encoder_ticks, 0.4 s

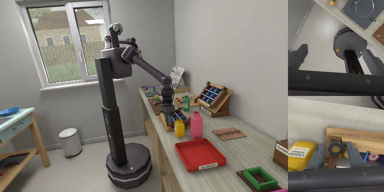R joints 79 130 -122 88 -49 8 68, 20 -650 72, 0 1 -100, 32 95 0, 41. L joints -26 139 39 110 -74 40 144, 443 255 406, 0 0 -100, 0 -100 0, 110. Torso joints 863. Base. Camera -640 -1281 552, 57 76 -30, 78 -62 -10
2943,3524,656,3054,1487,2142,2824,41,1752,3632,2493,3302,1203,2509,3685,110,863,0,0,2048

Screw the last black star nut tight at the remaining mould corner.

2928,3552,709,3079,1444,2140,2818,41,1752,3631,2493,3303,1203,2507,3685,110,864,0,0,2048
